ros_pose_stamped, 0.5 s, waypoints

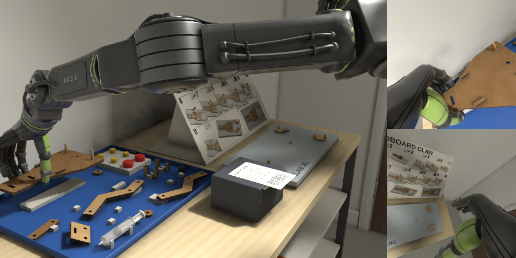R 422 62 361, 0 0 -100, 100 0 0, 96, tips 15 -12 123, 21 106 124, 4 106 125, -13 107 122, -28 104 102. L 392 756 72, 0 1 -100, -75 -66 -1, 50, tips 16 -12 124, 21 -77 125, 4 -76 125, -13 -76 121, -28 -73 109. Base. Camera -465 675 450, 90 -28 -33, -29 -96 0
right_pose: {position: {x: 0.4222, y: 0.0618, z: 0.3607}, orientation: {x: 0.707, y: 0.707, z: -0.001, w: 0.000}}
right_gripper: {position: 0.0960}
right_thumb: {thumb_x: 0.0149, thumb_y: -0.0120, thumb_z: 0.1231}
right_index: {index_x: 0.0211, index_y: 0.1056, index_z: 0.1242}
right_middle: {middle_x: 0.0039, middle_y: 0.1063, middle_z: 0.1253}
right_ring: {ring_x: -0.0126, ring_y: 0.1067, ring_z: 0.1216}
right_little: {little_x: -0.0282, little_y: 0.1043, little_z: 0.1022}
left_pose: {position: {x: 0.3921, y: 0.7559, z: 0.0716}, orientation: {x: -0.912, y: 0.411, z: 0.000, w: 0.003}}
left_gripper: {position: 0.0497}
left_thumb: {thumb_x: 0.0157, thumb_y: -0.0119, thumb_z: 0.1244}
left_index: {index_x: 0.0211, index_y: -0.0767, index_z: 0.1255}
left_middle: {middle_x: 0.0040, middle_y: -0.0764, middle_z: 0.1254}
left_ring: {ring_x: -0.0126, ring_y: -0.0758, ring_z: 0.1212}
left_little: {little_x: -0.0276, little_y: -0.0725, little_z: 0.1093}
base: {forward: 0.0000, left: 0.0000, turn_left: 0.000}

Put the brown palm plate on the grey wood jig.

right_pose: {position: {x: 0.4216, y: 0.0620, z: 0.3610}, orientation: {x: 0.707, y: 0.707, z: 0.000, w: 0.000}}
left_pose: {position: {x: 0.3873, y: 0.6945, z: 0.1479}, orientation: {x: -0.911, y: 0.412, z: 0.000, w: 0.002}}
left_gripper: {position: 0.0347}
left_thumb: {thumb_x: 0.0155, thumb_y: -0.0228, thumb_z: 0.1235}
left_index: {index_x: 0.0210, index_y: -0.0712, index_z: 0.1253}
left_middle: {middle_x: 0.0041, middle_y: -0.0737, middle_z: 0.1248}
left_ring: {ring_x: -0.0126, ring_y: -0.0742, ring_z: 0.1209}
left_little: {little_x: -0.0275, little_y: -0.0724, little_z: 0.1092}
base: {forward: 0.0000, left: 0.0001, turn_left: 0.000}
